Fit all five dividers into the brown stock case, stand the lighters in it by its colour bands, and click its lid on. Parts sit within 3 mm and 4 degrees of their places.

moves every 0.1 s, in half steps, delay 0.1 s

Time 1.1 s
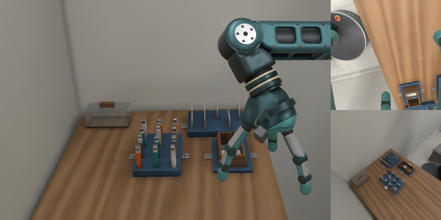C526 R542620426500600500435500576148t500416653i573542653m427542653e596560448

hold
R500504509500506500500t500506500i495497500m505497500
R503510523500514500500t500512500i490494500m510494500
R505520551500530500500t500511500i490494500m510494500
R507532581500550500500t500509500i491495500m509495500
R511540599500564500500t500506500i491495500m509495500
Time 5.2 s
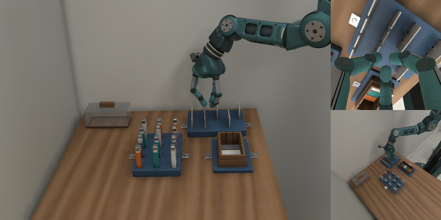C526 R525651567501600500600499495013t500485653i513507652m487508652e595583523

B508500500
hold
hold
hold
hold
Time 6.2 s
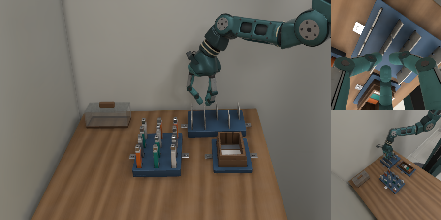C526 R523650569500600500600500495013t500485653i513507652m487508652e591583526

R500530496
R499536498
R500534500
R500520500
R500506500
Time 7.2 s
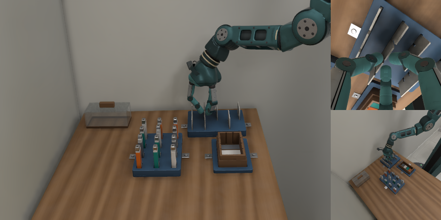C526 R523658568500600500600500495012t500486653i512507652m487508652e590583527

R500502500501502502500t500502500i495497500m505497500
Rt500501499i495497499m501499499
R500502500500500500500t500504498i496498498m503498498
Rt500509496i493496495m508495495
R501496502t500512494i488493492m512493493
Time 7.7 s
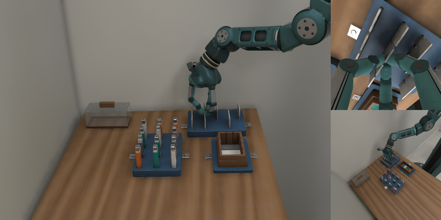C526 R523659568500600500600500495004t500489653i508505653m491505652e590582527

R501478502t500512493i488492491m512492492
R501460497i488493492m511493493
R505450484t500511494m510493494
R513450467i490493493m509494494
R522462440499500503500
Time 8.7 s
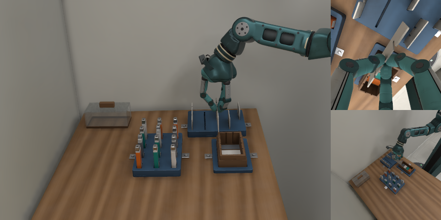C526 R532647544497600501600503495001t500490652i507504651m493504651e607588512

R535506407i491492493m508493494
R533508413i491492493m508493494
R526508431498500501500i491492494m508492495
R517506454i491492494m508492495
R507504479i491491494m508492495
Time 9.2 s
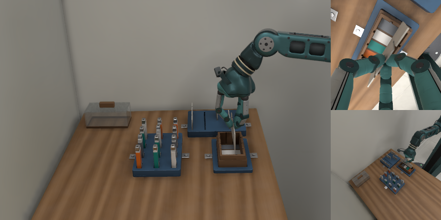C526 R541648523496600501600504495001t500490652i507504651m493504651e623588505

Ri491491493m508492494
Ri491491493m508492494
Ri491491493m508492494
Ri492491493m507492494
R499502498i492491493m507492494
R499506498498500501500i492491494m507492495
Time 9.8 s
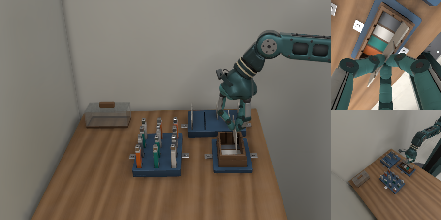C526 R541649521496600500600504495001t500490652i507504651m493504651e625588505

R497512499i492491494m507492495
R500514500i492491494m507492495
R500510500i492491494m507491495
Rt500513493i492490494m507491495
Ri492490494m507491495
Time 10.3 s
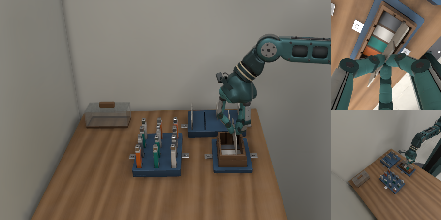C526 R541651521496600499600504495001t500490652i507504651m493504651e625588505

Ri492490494m507491495
R500502500t500510495i494493495m505493496
R500522500t500503499i498497499m502498499
R500542500t500499500i501500500m499500500
R501542502t500499500i501501500m499501500
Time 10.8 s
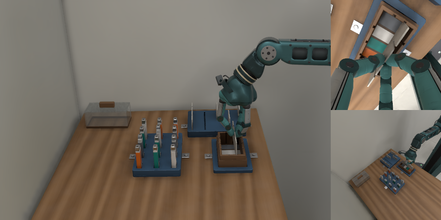C526 R541653521496600499600504495001t500490653i507504652m493504652e625588505

R501528502t500499499i502501499m498501499
R500514500t500498500i502501500m498501500
Rt500498499i503502500m497502500
Rt500498499
R500498500
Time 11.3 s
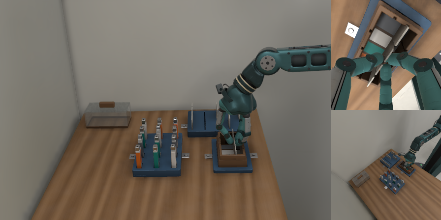C526 R541660521496600499600504495009t500486652i510506652m490506651e623588505

R500490500i502501501m498501501
R500480500t500500501
R500474500t500500501
R501474502
R492480515
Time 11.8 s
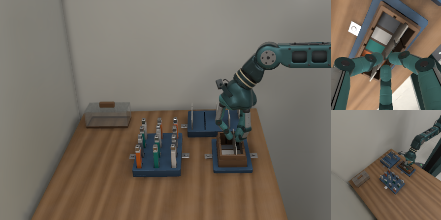C526 R541656521495600499600504495012t500485653i512507652m488507652e624588505

R480486532
R465490560
R452494584501500497500
R444496594
R444496594501500497500
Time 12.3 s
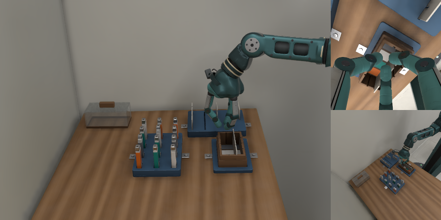C526 R533653535497600499600503495012t500485653i512507652m488507652e615588507

R447498595501500497500
R447498595
R446500594501500497500
R448504590
R458508569
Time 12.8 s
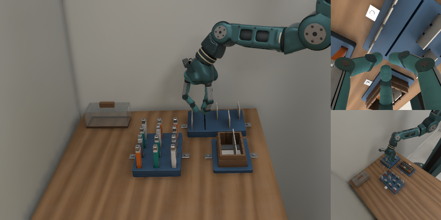C526 R518653560499600499600501495012t500485653i512507652m488507652e592584522

R474514546502500499500
R488522521
R498528505
R502520499
hold
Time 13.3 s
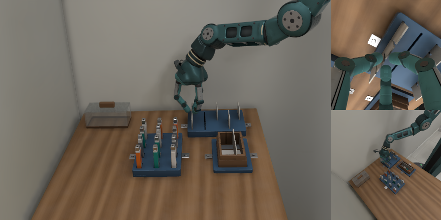C526 R513658569500600500600500495012t500485653i512507652m488507652e581578531

R499500498
hold
Rt500503500i498499500m502499500
R500506500t500505500i496498500m504498500
R502510499t500505500i496497500
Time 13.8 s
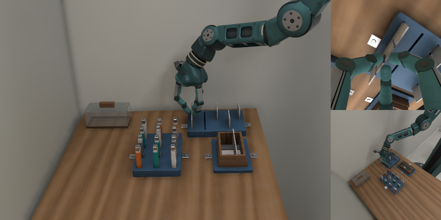C526 R513658569500600500600500495010t500487653i512507653m488507652e581578531

Rt500506500i495497500m504497500
R501504502t500500499i499500500m505497500
Rt500500499
Rt500504498i497498498m502499498
Rt500509497i492495496m506496495
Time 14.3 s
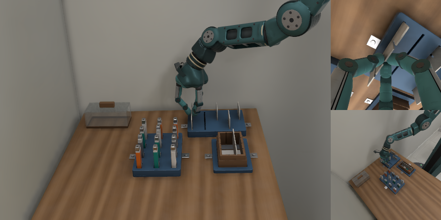C526 R513659569499600500600501495004t500488653i509505653m492505654e581578532

R500498500t500513495i487493493m511493492
R500480500t500514493i485492491m515492490
R501462497m514492491
R508458485
R517468467i487493492
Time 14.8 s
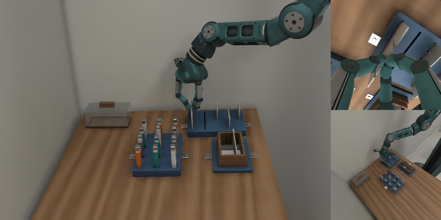C526 R513654569499600500600501495000t500490653i507504652m493504652e582579531

R528476439
R537482417499498503500
R543488406
R545490405499500503500
R545494406i487493492m512493493
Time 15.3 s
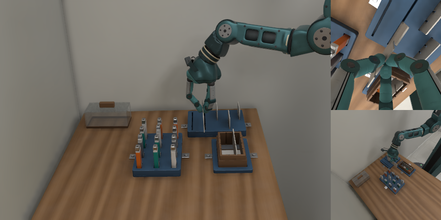C526 R522649550498600500600502496000t500490653i507504652m493504652e597586518

R545498406499500503500
R544500407
R543502410
R533504430
R522504454499500503500
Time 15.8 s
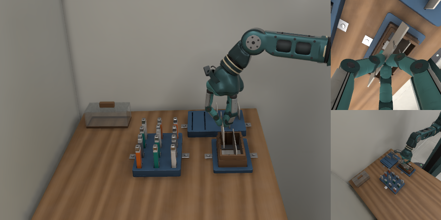C526 R534649525496600500600504495000t500490653i507504652m493504652e616588507

R509502478
hold
hold
R499502503499500498500
Rt500514493i486494492
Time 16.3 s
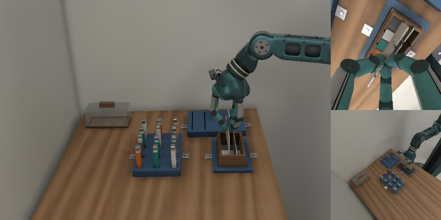C526 R536649521495600500600505495000t500490653i507504652m493504652e621588506

R500500500i486494492
Rt499514492i486494492m511493493
R500502500503502501500i486494492m511493493
R500504500i486494492m511493493
R502510499i486494492m511493493
R502514499i486494492m511493493
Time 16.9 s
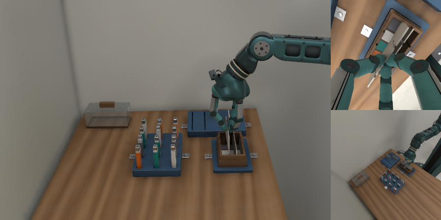C526 R536649521495600501600505495000t500490653i507504652m493504652e621588506

Rt499515492i486494492m511493493
R500502500501500502500t499515492i486494492m511493493
R500500500t499515492i486494492m511493493
Rt499515492i486494492m511493493
R500504500t499511494i489496494m508494495
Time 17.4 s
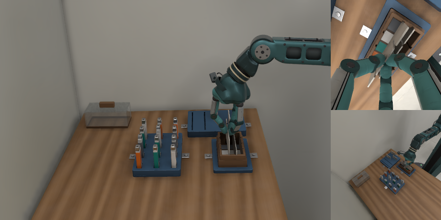C526 R536651521495600502600505495000t500491653i507504652m493504652e621588506

R500518500t500504498i496499498m503498498
R500532500t500499500i501500500m499500500
R500530500t500499500i501501500m499501500
R498520501t500499500i502501500m498501500
R498510501t500499500i502501500m498501500
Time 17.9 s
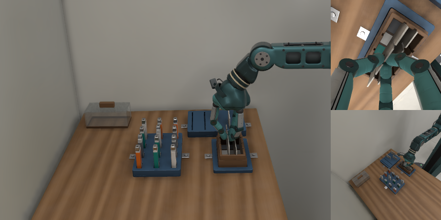C526 R536656521495600501600505494003t500488653i508505653m492505652e620588506

R500504500t500496499i505503500m495503500
hold
R500498500t500498499m497502500
R500486500
R501476502
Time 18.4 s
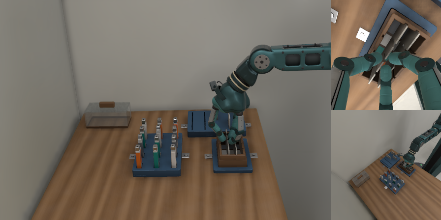C526 R536658521495600502600505495014t500484653i513507652m487507652e620588506

R503478514
R505484533499500498500
R508488563
R513492585498500496500
R514496596500500496500
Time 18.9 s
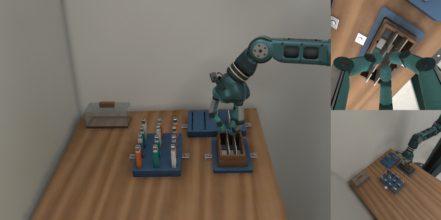C526 R537653528495600501600505495014t500484652i513508652m487508652e619588506

R514500598500500496500
R514502598500500496500
R515504593500498496500
R511508573
R507512546
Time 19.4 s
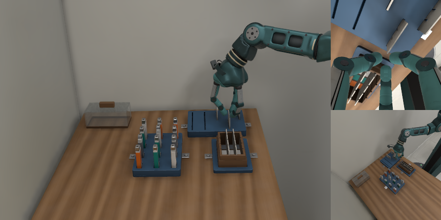C526 R540653551498600500600502495014t500484652i513508652m487508652e610588511

R503522521
R501528506
R500520500
hold
hold
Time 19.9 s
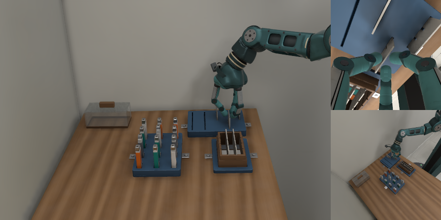C526 R542658560499600500600501495014t500484652i513508652m487508652e607588515

hold
R499506498t500505500i496497500m504498500
R499512498499500498500
Rt500505500i495497500m504498500
Rt500505500i495497500m504497500
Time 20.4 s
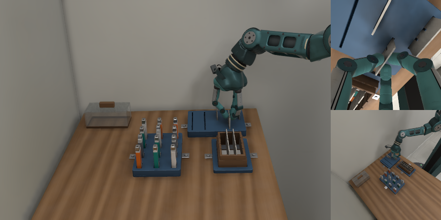C526 R542659560500600500600500495007t500488652i510506653m490506653e607588515

Rt500499500i495497500m501500500
Rt500501499i496498499m501499499
Rt500506497i494496496m506496496
R500498500t500511495i490494493m511494494
R500480500t500513494i487492491m513492492
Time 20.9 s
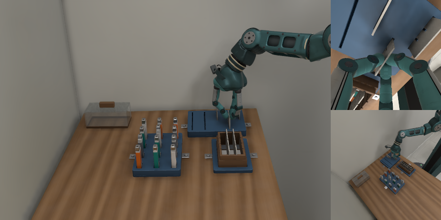C526 R542659560500600500600500495003t500489653i507504653m491505652e606588515

R499462498
R499456489500490500500t500512494i488493492m511493493
R498462479500478500500
R497468462498460501500i488492492
R493472445498446501500
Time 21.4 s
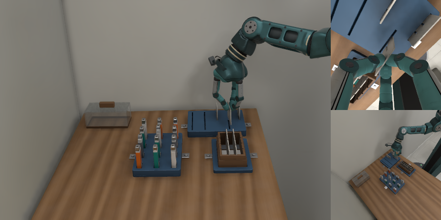C526 R541650557500600500600500506000t500490653i507504652m493504651e608588514

R492476437498438501500
R493480436498438501500i489492492m510493493
R494486438496438502500i489492492m510493493
R494492438496438502500i489492492m510493494
R492496439498438501500i489492492m510493494
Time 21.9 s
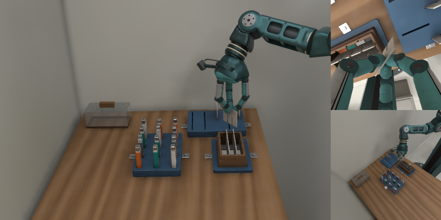C526 R540645542499600499584501554000t500490653i506504652m493504651e608588512

R492500439498438501500i489492492m510492494
R493502436496438502500i489492492m510492493
R493502436496438502500i489491492m510492493
R494502438498438501500i489491492m509492493
R493504441498440501500i490491493m509492494
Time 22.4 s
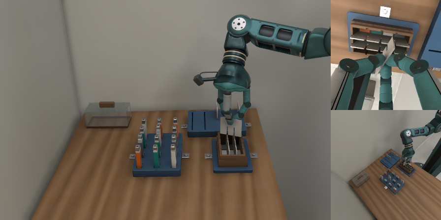C526 R538645523499600497536503593000t500490653i506504652m493504651e605588512

R495504453497452499500i490491493m509492494
R497504470497470499500i490491493m509492494
R500502487498486501500i490491492m509492493
R500500496i490491492m509491493
Ri490491492m509491493
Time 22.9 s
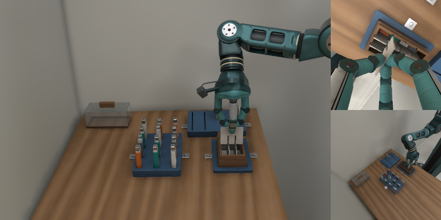C526 R537646514499600496505504600000t500490653i507504652m493504651e601587512

Ri490491493m509491494
Ri490490493m508491494
R500504500501500497500i490490493m508491494
R500506500501502497500i490490493m508491494
R500514500502502499500i490490493m508491494
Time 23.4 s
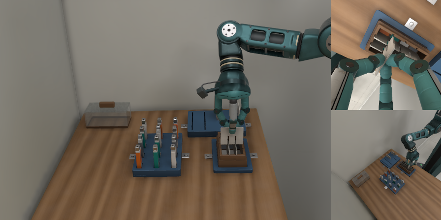C526 R537647514500600496505504600000t500490653i507504652m493504651e600587513

R500518500i490490493m508491494
R502514499i491490493m508491494
Rt500513493i491490492m508491494
Ri491490492m508491494
Ri491490493m508491494
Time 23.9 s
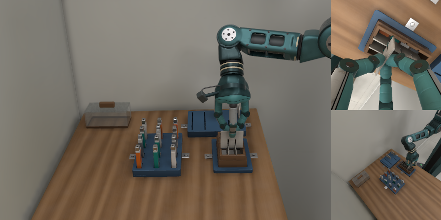C526 R537649514500600497506503600000t500490653i506504652m493504651e600587512

Ri491490493m508491494
R501504502497500499500i491490493m508491494
R499508503495500498500i491490493m508491494
R499510503i491490493m508491494
R498514501i491490493m507491494
R500522500i492490493m507491494
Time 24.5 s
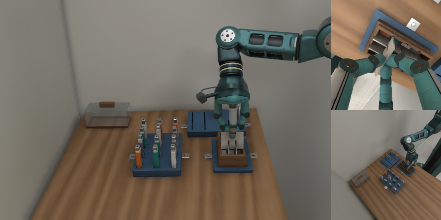C526 R538650515501600494506506600000t500490652i507504652m493504651e599587513

R500530500i492490493m507491494
R500522500i492490493m507491494
Ri492490494m507491495
R500504500i492490494m507491495
Ri492490494m507491495
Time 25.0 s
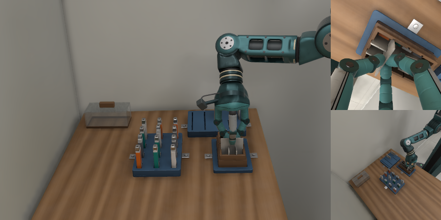C526 R537655515501600494506506600000t500490652i507504652m493504651e599587513

Ri492490494m507491495
Rt500511495i493492495m506493496
R500506500t500505498i497496498m502497498
R500510500t500499500i501500500m499500500
R500510500
